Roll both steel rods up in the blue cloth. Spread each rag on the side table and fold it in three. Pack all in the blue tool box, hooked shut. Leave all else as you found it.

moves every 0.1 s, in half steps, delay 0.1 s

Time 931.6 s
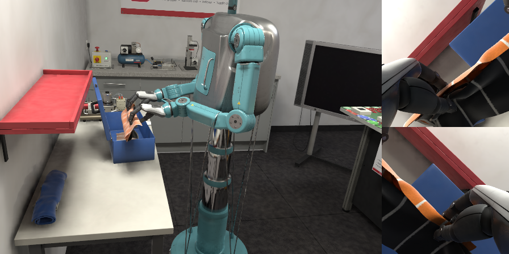C522 R434638625439576480428435476002t515544625i521561626m504560626e524614700 L446638582437576486575564516005t515455625i522435625m505436626e553614548

B501491501
B501492501
B501493501
B500493501
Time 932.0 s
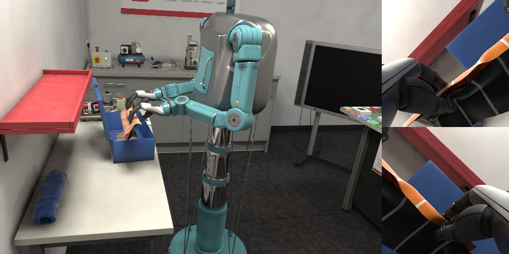C522 R433638628439576480428435476002t515544625i521561626m504560626e522614703 L444638585437576486575564516005t515455625i522435625m505436626e552614552

B500494501
B500494501
B501495500
B501496500
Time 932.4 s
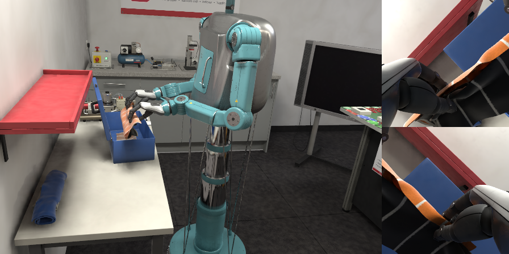C522 R432637630439576480428435475002t515544625i521561626m504560626e521614706 L444638588437576486575564516005t515455625i522435625m505436626e552614554

B500497500
hold
B500499501
hold
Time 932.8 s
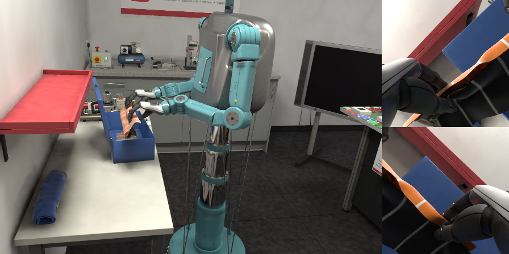C522 R432637631439576480428435475002t515544625i521561626m504560626e521614707 L444638589437576486575564516005t515455625i522435625m505436626e551614556

B500499500
B500498500
B501498500
B501497500
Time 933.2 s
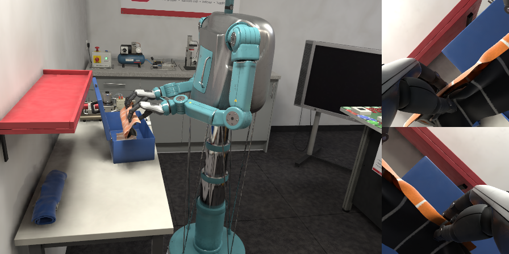C522 R432637632439576480428435475002t515544625i521561626m504560626e521614708 L443638589437576486575564516005t515455625i522435625m505436626e551614556

B500496500
B500495501
B500494501
B501493501
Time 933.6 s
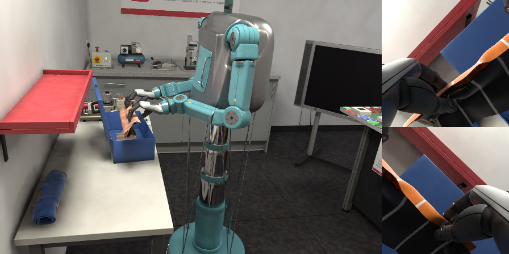C522 R431637633439576480428435475002t515544625i521561626m504560626e520614709 L443638591437576486575564517005t515455625i522435625m505436626e551614558

B501493501
B501493501
B501492501
B501491501
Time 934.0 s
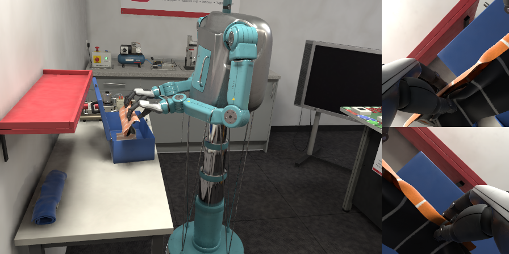C522 R430638636439576479428435475002t515544625i521561626m504560626e518614712 L442638593437576485575564517005t515455625i522435625m505436626e550614560

B501490501
B501490502
B501490502
B500490501
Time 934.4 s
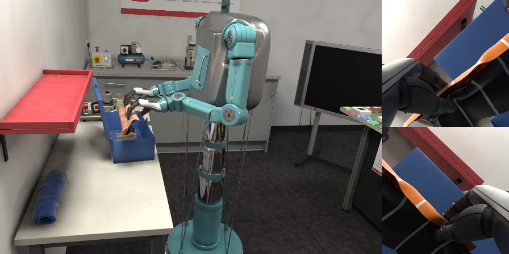C522 R428638639439576479428435475002t515544625i521561626m504560626e517614716 L440638597437576485575564517005t515455625i522435625m505436626e549614564

B500490501
B501489501
B501489502
B501489502
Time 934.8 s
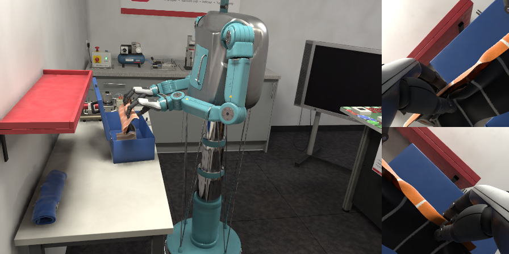C522 R427637643439576479428435474002t515544625i521561626m504560626e515614720 L439638601437576485574564517005t515455625i522435625m505436626e548614569

B501490501
B501490501
B501490501
B501490502
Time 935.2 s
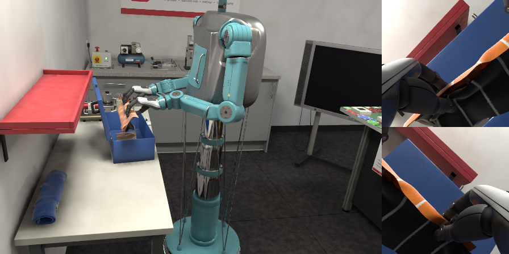C522 R425637647439576479428435474002t515544625i521561626m504560626e513614724 L438638605437576485574564518005t515455625i522435625m505436626e546614573

B501491502
B501491501
B501492501
B501492501
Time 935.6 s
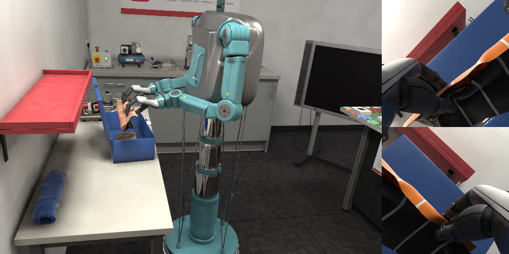C522 R424637651439576478428435474002t515544625i521561626m504560626e511614728 L436638608437576484574564518005t515455625i522435625m505436626e545614577

B501493501
B500494501
B500495501
B500495500
